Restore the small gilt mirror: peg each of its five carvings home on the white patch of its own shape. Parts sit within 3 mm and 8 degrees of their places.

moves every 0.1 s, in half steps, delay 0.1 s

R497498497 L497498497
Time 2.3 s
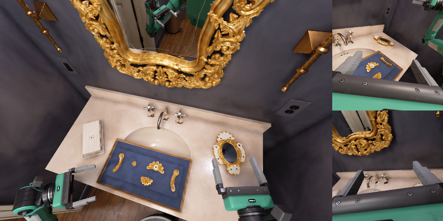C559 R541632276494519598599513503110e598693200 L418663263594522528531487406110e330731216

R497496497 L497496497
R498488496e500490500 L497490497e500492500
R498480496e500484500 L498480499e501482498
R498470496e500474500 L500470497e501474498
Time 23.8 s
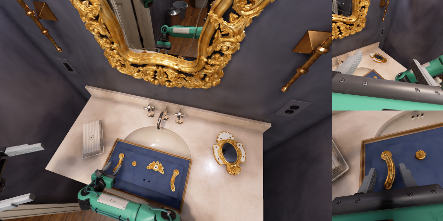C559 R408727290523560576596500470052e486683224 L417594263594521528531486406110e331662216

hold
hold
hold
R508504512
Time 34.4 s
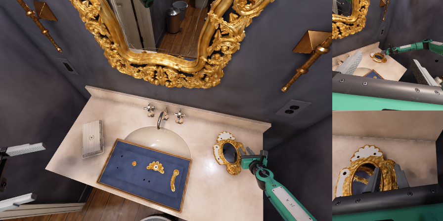C559 R588726310498560580600498504033e596635194 L418594263594522528531487406110e330662216

R405478457500506500500
R401490456500508500505
R398496456502508501500
R398498456502508501505
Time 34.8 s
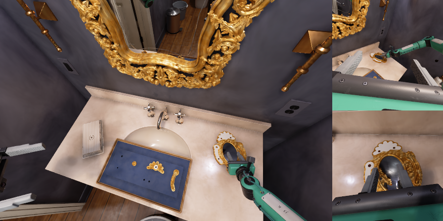C559 R569722301502560580600498499042e599627194 L418594263594522528531487406110e330662216

R399500454499508502500
R401498456499510502504
R399498457502510501500
R398498456502510501500
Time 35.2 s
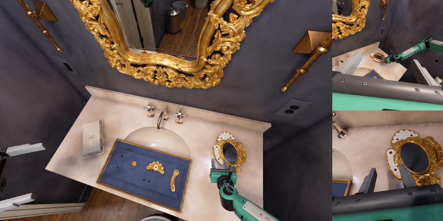C559 R548722292507561579600499492051e597631194 L418594263594522528531486406110e331662216

R401498456500510500500
R401498456500510500500
R399500457502510501500
R399500457502510501503
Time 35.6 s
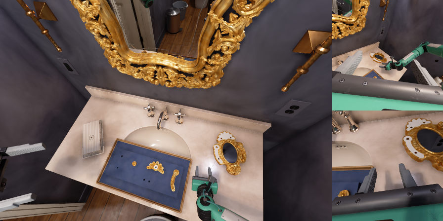C559 R527722283512560579599500485051e592643196 L418594263594522528531487406110e331662216

R401500456500510500500
R401500456500510500500
R404502458502508501500
R412506461502506501500
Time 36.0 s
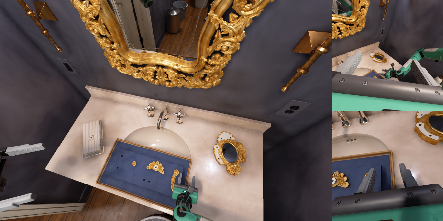C559 R506722274518560578598500478054e581659198 L418594263594522528531486406110e331662216

R425510467
R440514474500502500500
R459518480
R476520487
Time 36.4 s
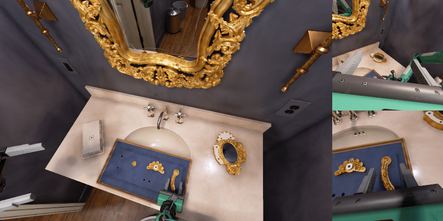C559 R491725267519560578597500475054e569672198 L417594263594522528531487406110e331662216

R490516494
R497506497
hold
hold
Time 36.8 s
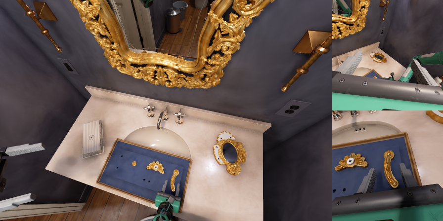C559 R489728266519560578597500476054e566675198 L417594263594522528531486406110e331662216

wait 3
R503500500
hold
hold
R500498500
R501504511
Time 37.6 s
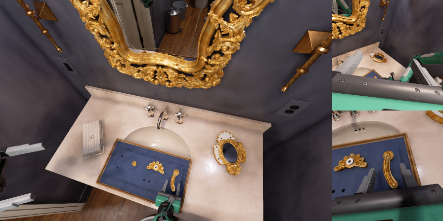C559 R489728267519560578597500476054e567674198 L417594263594522528531486406110e331662216

R503508527
R502510534500502500500
R504512532500502500479
R503516518
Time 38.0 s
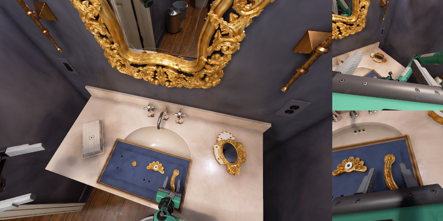C559 R490729272520560578597500475054e565675200 L417594263594522528531486406110e331662216

R500518506
R500516497
R498514496
R500510497
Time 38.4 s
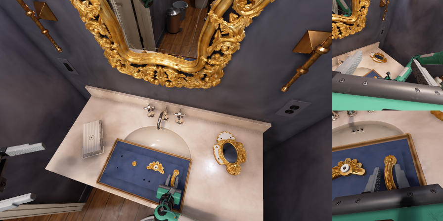C559 R490733274520560578597500475033e564675200 L417594263594522528531486406110e331662216

hold
hold
R500500497500500500468
hold
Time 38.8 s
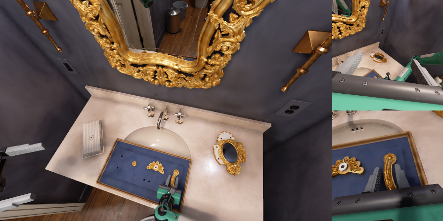C559 R490735274520560578597500475033e564676200 L417594263594522528531486406110e331662216

hold
hold
hold
hold
R500486497
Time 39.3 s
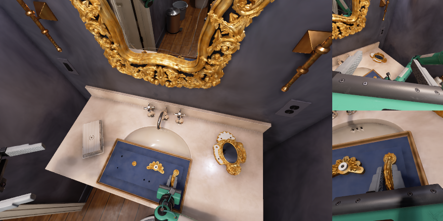C559 R490735274520560577597500475020e564676200 L417594263594522528531486406110e331662216

R501470498
R510452504500498500500
R522442511500496500500
R548450524500494500500
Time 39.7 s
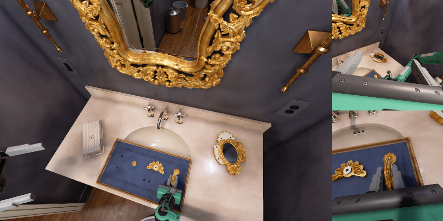C559 R491728275519560578597500476020e566674201 L417594263594521528531486406110e331662216

R572468536500490500500
R587484544500486500500
R591492548501484498500
R591496545501482498500
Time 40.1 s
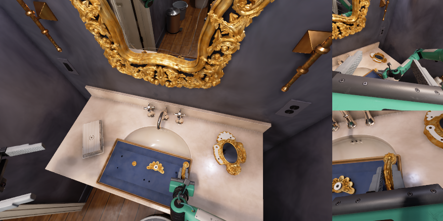C559 R507723283513560579599500483020e578662201 L418594263594522528531486406110e331662216

R589496544500482500500
R588496545502482501500
R590498546502482501500
R589500544500482500500
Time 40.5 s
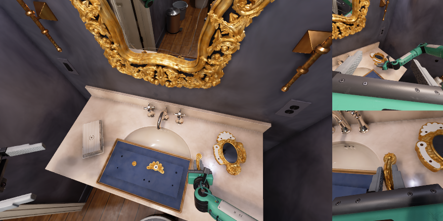C559 R526723294503560580600500496020e589647199 L418594263594522528531487406110e331662216

R588502542500484500500
R581506538500486500500
R572510536500490500500
R557514529500494500500
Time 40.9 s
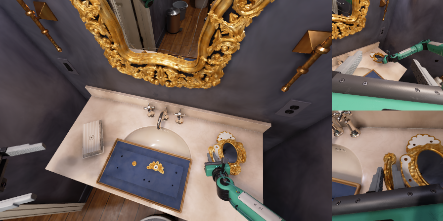C559 R544724303493560580600501508020e594637198 L418594263594522528531487406110e331662216

R545516521501496498500
R531516514
R519514506
R507506501
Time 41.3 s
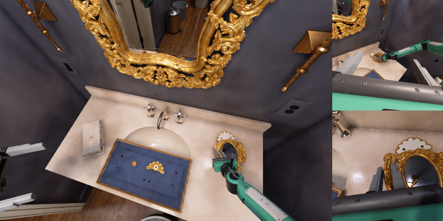C559 R553728308491560580599500510020e594638198 L418594263594522528531487406110e331662216

hold
R497498497
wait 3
R497496497
hold
R497496497
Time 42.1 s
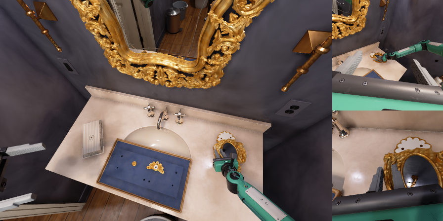C559 R554729308492560580599500510020e593638198 L418594263594522528531486406110e330662216

hold
hold
R500502500
R502510501
R500514500
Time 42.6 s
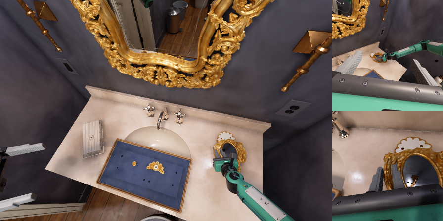C559 R554729308492560580599500510020e593639198 L418594263594522528531487406110e331662216

R500516497
R500516497
R498516496
R500520497497502500500
